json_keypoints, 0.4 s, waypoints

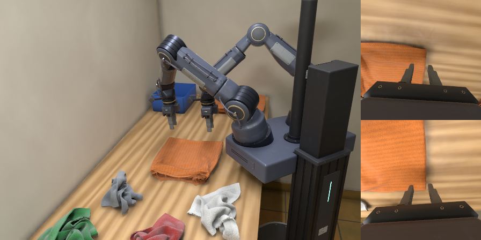R 347 177 115, -7 -6 -100, 74 -67 -1, 38. L 472 320 115, -4 -8 -100, 74 -67 3, 36. Base. Camera -882 891 809, 83 -37 -41, -43 -90 -5
{"right": {"points": [354.9, 184.1, 234.6, 325.1, 196.9, 115.5, 368.3, 158.0, 114.7]}, "left": {"points": [476.0, 330.1, 234.2, 492.7, 301.5, 115.4, 450.8, 339.1, 113.9]}, "base": [0.0, 0.0, 0.000]}

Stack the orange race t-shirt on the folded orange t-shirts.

{"right": {"points": [373.4, 172.3, 200.9, 330.2, 186.3, 86.1, 373.4, 147.9, 79.9]}, "left": {"points": [497.0, 312.9, 200.5, 499.3, 285.8, 79.7, 454.3, 325.6, 85.0]}, "base": [-0.3, 0.1, 0.000]}
